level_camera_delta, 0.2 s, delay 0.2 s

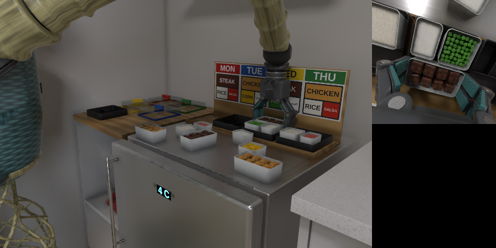R 286 274 961, 1 100 0, -68 0 73, 103. Base. Camera 315, 0 27 96, 100 1 0

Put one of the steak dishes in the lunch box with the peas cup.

R500500500500500500509 B500500500
